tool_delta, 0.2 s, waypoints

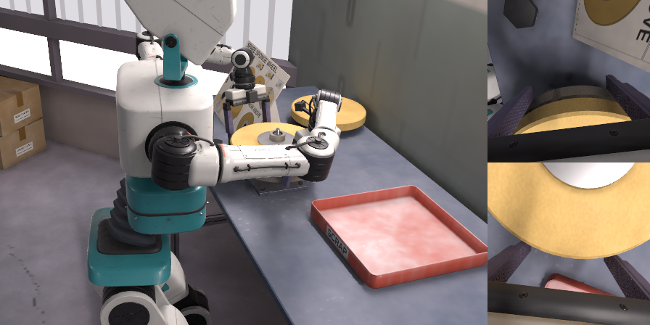R 213 827 1497, -13 97 19, 83 0 55, 128. L 54 826 1736, 13 97 -19, 83 0 55, 128. Base. Camera 913, 2 47 88, 100 -4 0

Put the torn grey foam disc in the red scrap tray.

R500504503500509497500 L500496503499491497500 B500500500
